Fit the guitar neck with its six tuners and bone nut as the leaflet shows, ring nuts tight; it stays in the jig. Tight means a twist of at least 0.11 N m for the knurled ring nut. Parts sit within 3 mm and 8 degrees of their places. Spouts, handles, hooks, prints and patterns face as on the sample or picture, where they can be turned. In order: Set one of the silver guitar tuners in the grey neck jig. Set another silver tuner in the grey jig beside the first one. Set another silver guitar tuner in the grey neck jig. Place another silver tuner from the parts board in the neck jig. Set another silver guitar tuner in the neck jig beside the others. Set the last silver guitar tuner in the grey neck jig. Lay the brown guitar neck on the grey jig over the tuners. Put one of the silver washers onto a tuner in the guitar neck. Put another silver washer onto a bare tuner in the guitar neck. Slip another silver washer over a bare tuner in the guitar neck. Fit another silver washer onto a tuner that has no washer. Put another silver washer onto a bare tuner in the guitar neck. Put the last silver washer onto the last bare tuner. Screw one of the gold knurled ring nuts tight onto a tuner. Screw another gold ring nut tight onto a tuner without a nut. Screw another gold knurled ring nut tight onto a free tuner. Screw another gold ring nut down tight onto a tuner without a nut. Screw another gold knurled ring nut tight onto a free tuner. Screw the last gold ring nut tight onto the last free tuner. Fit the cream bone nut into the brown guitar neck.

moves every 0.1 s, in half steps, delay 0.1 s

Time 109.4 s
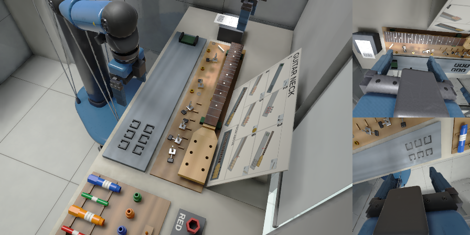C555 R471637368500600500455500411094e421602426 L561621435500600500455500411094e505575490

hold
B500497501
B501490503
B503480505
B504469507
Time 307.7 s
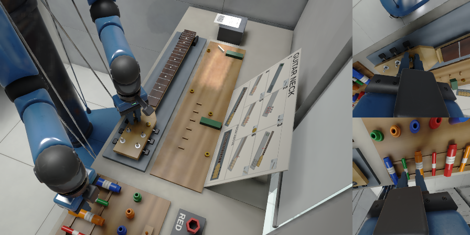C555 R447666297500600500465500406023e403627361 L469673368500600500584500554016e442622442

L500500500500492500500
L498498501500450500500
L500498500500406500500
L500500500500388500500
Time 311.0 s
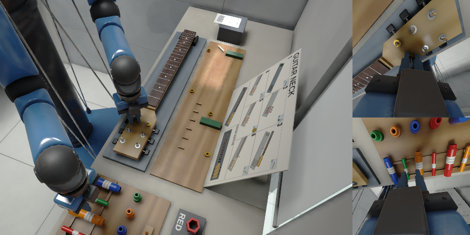C555 R447666297500600500465500406023e403627361 L469673368500600500404500470014e442622442

L500500500500600500500
L500500500500602500500
L500500500500602500500
L501500502500602500500
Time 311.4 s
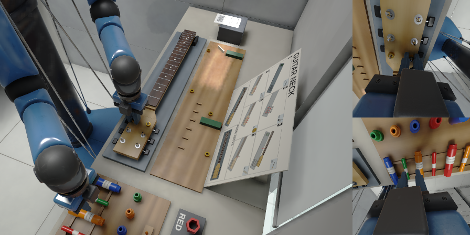C555 R447666297500600500465500406023e403627361 L469673368500600500411500546014e442622442

L501500502500602500500
L500500500500594500500
L500500500500560500500
hold
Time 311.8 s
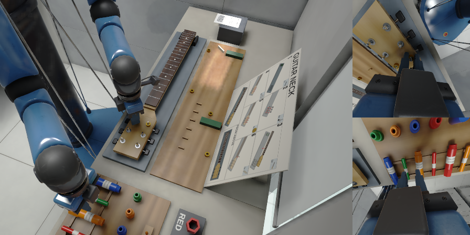C555 R447666297500600500465500406023e403627361 L469673368500600501465499594015e442622442

hold
hold
L500500500500548500500
L500500500500586500500
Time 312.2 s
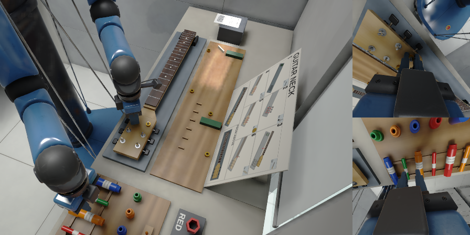C555 R447666297500600500465500406023e403627361 L469673368500600501474499597015e442622442

L500500500500562500500
hold
hold
hold
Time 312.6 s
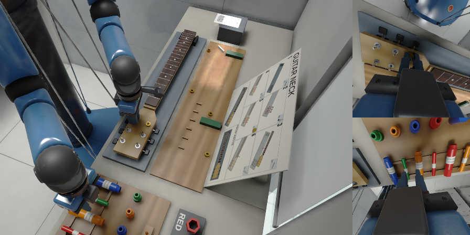C555 R447666297500600500465500406023e403627361 L469673368500600501515499599014e442622442

L500500500500502500510
L500500500500502500509
hold
hold
hold
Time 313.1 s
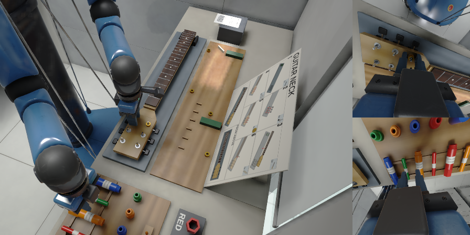C555 R447666297500600500465500406023e403627361 L469673368500600501516499599024e442622442

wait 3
L498482501
L502466504500498500500
L513466518500486500500
L528474540500472500500
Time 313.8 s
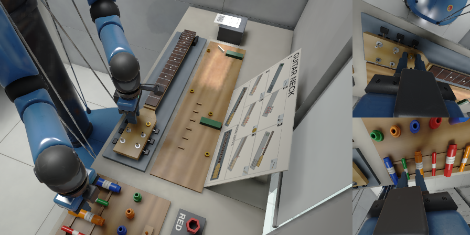C555 R447666297500600500465500406023e403627361 L469670368500600500516500599023e442622442

L545488567500454500500
L560496584500440500500
L566500593500434500500
L567500594500434500500
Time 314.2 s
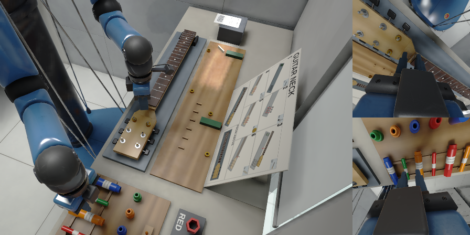C555 R447666297500600500465500406023e403627361 L479666381500600500482500598023e443625451

L568500596502434499500
L567500594502432499500
L567500594502432499500
L568500596502432499500
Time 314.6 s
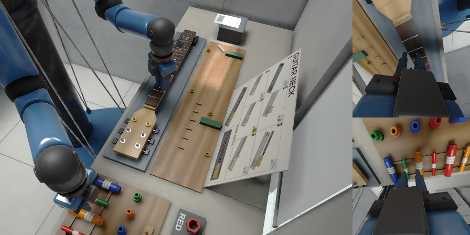C555 R447666297500600500465500406023e403627361 L494666402500600500436500577023e442627460

L568500596502432499500
L568500596502432499500
L570500595500434500500
L569500593500434500500
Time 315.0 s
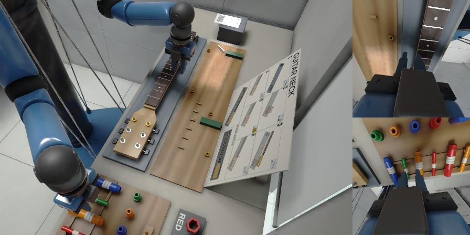C555 R447666297500600500465500406023e403627361 L509666424500600500406500534023e443627465

L569500593502432499500
L570500595502432499500
L570500595502432499500
L570500595502434499500
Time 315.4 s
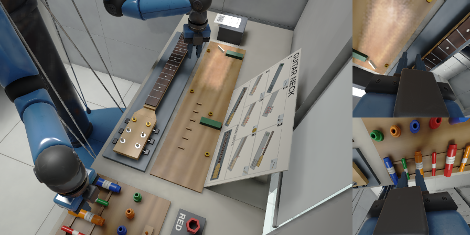C555 R447666297500600500465500406023e403627361 L524666445499600499401499483023e449626467

L568500592502436499500
L562502583502440499500
L544520559502458499500
L525538534502476499500
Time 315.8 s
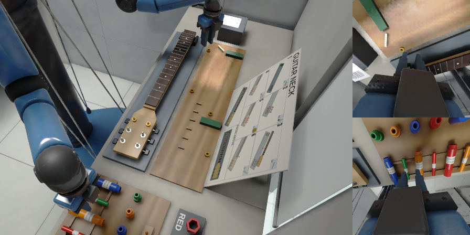C555 R447666297500600500465500406023e403627361 L538667465499600500421499438023e460623470

L511542515502490499500
L504534503
L499520498
hold
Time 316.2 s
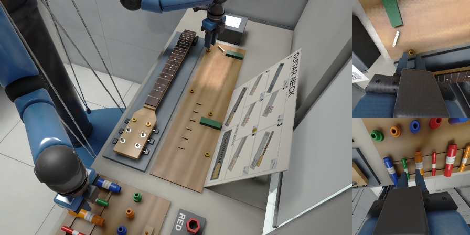C555 R447666297500600500465500406023e403627361 L541675469499600500429500430023e462623472

L500500500
hold
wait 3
L500514500
L502528499
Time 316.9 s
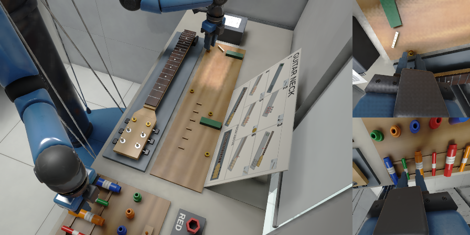C555 R447666297500600500465500406023e403627361 L541676469500600500428500430023e462623471

L500528500
L500520500
L498512501
hold
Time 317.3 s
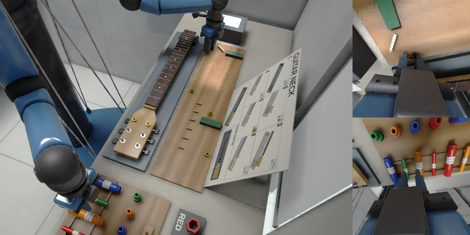C555 R447666297500600500465500406023e403627361 L541682469499600500428500430023e462623471

hold
hold
L500500500500498500477
hold
hold
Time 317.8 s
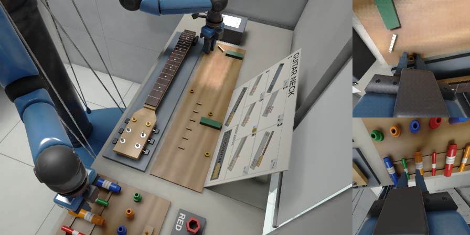C555 R447666297500600500465500406023e403627361 L541682469500600500429500430023e462623471

hold
hold
hold
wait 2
L500480500
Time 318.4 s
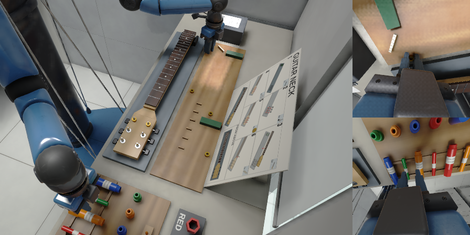C555 R447666297500600500465500406023e403627361 L541682469500600500429500430015e462623471

L500460500
L497442495500498500500
L490432485500490500500
L476438458500474500500
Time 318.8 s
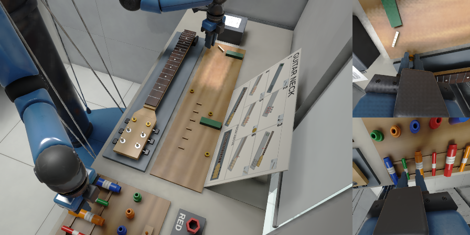C555 R447666297500600500465500406023e403627361 L541672468500600500430500428015e462623471

L463456431500458500500
L452476412498446501500
L445490402498440501500
L443498399498436501500
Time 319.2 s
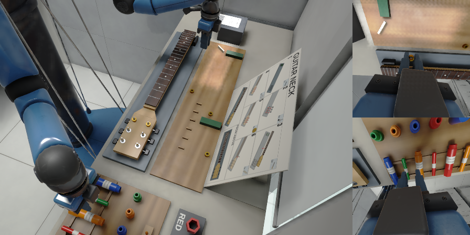C555 R447666297500600500465500406023e403627361 L532664452500600500459500409015e457624468

L442500397498436501500
L442502397498436501500
L442502397498436501500
L442502397498436501500
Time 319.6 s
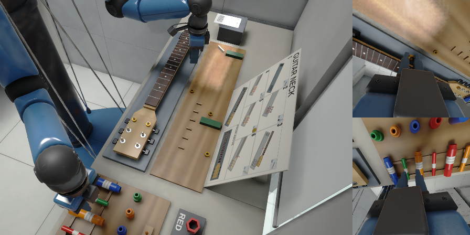C555 R447666297500600500465500406023e403627361 L519664430500600500506500400015e450626464

L441502395498434501500
L443500394498434501500
L444500396498436501500
L444500396498436501500
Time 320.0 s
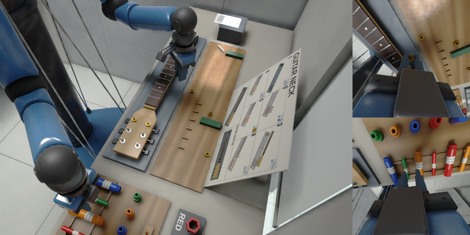C555 R447666297500600500465500406023e403627361 L507664407500600500553500415015e448625459

L444500396498436501500
L442502397498436501500
L442502397498434501500
L443500394498434501500
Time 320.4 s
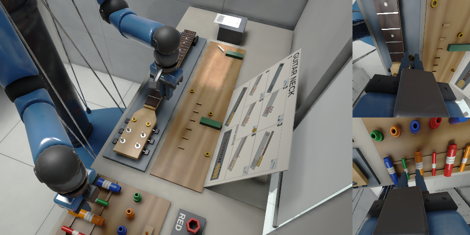C555 R447666297500600500465500406023e403627361 L494664384500600500587500451015e449623449

L443500394500436500500
L444500401500438500500
L451498410497444499500
L464498433497458499500
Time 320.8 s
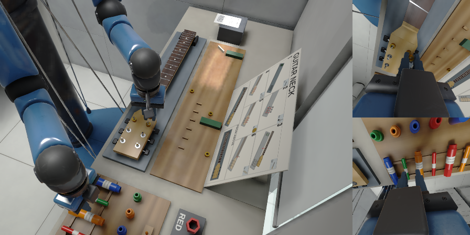C555 R447666297500600500465500406023e403627361 L482664362500600501600500497015e449618435

L476500458498474501500
L489500481498488501500
hold
hold
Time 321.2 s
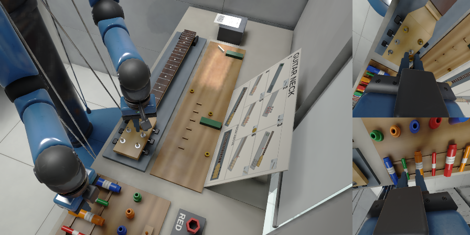C555 R447666297500600500465500406023e403627361 L477664354500600500599500514015e448615428

hold
L500500500
hold
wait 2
L501506497
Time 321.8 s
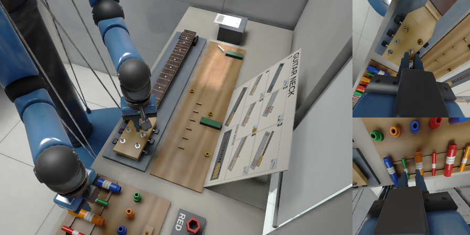C555 R447666297500600500465500406023e403627361 L477664354500600500599500514015e448615428

L499514494
L499518494
L500520496
L499518498
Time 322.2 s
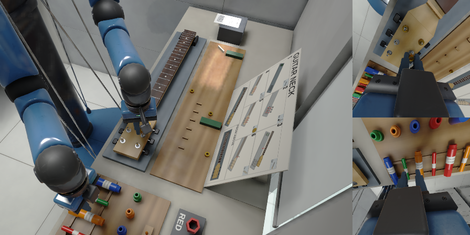C555 R447666297500600500465500406023e403627361 L477667353500600500599500514015e449614428

L500518500
L501516502
L501514502
L500512500
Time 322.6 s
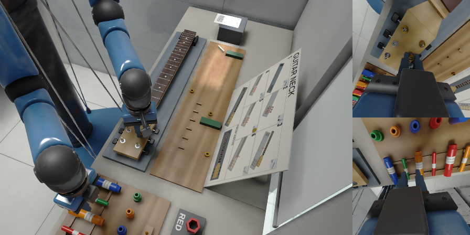C555 R447666297500600500465500406023e403627361 L477671353500600500599500514015e449614428

L500510500
hold
hold
L500502500500548500500
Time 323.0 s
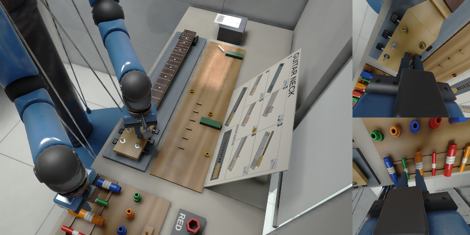C555 R447666297500600500465500406023e403627361 L477673353500600500599500514015e449615428

L500502500500598500500
L500502500500616500500
L500502500500618500500
L500502500500618500500
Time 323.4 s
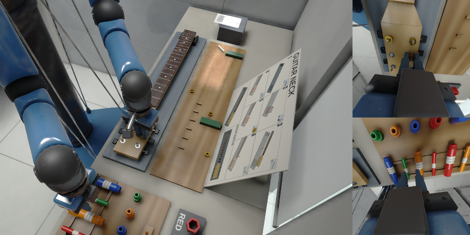C555 R447666297500600500465500406023e403627361 L477673353500600500585500447015e449614428

L500502500500618500500
L500502500500618500500
L500502500500618500500
L500502500500618500500
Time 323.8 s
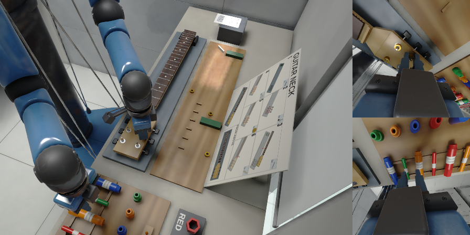C555 R447666297500600500465500406023e403627361 L477673353500600500512500401015e449614428

L500502500499618498500
L500502500499618498500
L500502500500620500500
L500502500500618500500
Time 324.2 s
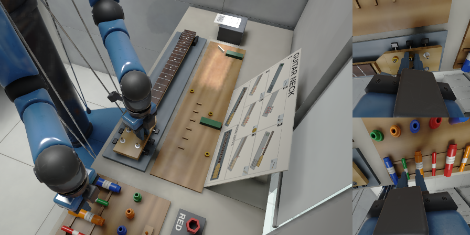C555 R447666297500600500465500406023e403627361 L477673353500600500430500429015e449615428

L500502500500618500500
L498502501500618500500
L498502501500618500500
L500502500500620500500
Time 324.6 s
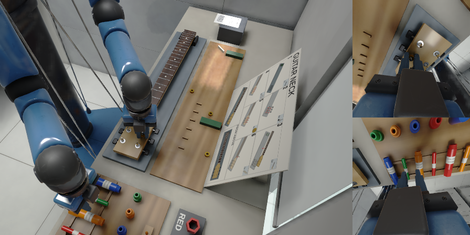C555 R447666297500600500465500406023e403627361 L477673353500600500401500511015e449614428

L500502500500620500500
L500502500500618500500
L500502500500618500500
L500502500500618500500
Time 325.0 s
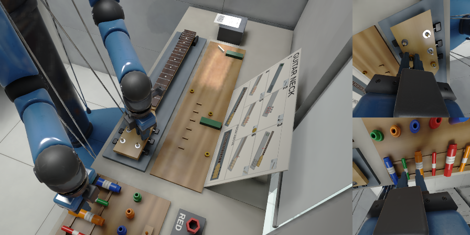C555 R447666297500600500465500406023e403627361 L477673353500600500447500585015e449614427

L498502501500618500500
L498502501500618500500
L500502500500618500500
L500502500500618500500
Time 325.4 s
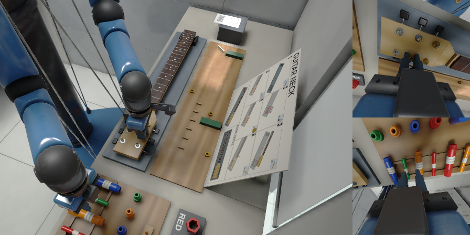C555 R447666297500600500465500406023e403627361 L477673353500600500532500595015e449614428

L500502500500610500500
L500502500500570500500
hold
hold
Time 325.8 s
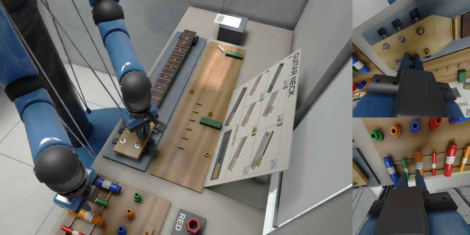C555 R447666297500600500465500406023e403627361 L477673353500600500582500557015e449614428

hold
L500502500500500500510
L500502500500500500505
hold
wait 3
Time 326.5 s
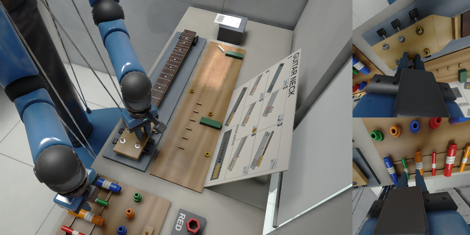C555 R447666297500600500465500406023e403627361 L477673353500600500583500556020e449614428

L498498501500474500500
L498496501500426500500
L500496500500394500500
L500498500500384500500
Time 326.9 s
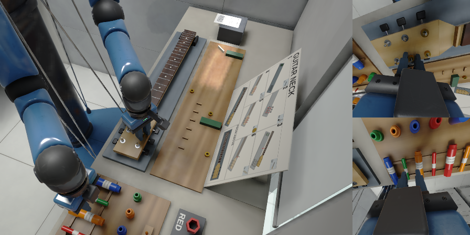C555 R447666297500600500465500406023e403627361 L477673353500600500565500576020e449614428

L500500500500384500500
L500500500500384500500
L500500500500382500500
L500500500500382500500
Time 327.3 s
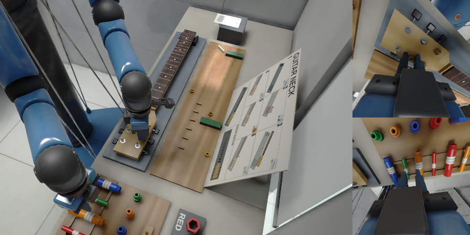C555 R447666297500600500465500406023e403627361 L477673353500600500482500598020e449614428

L500498500500384500500
L500498500500384500500
L500500500500382500500
L500500500500382500500
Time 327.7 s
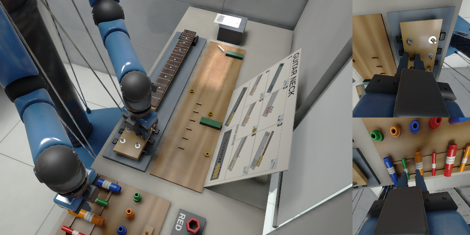C555 R447666297500600500465500406023e403627361 L477673353500600500412500547020e449614428

L498500501500384500500
L498498501500384500500
L500500500500384500500
L500500500500382500500
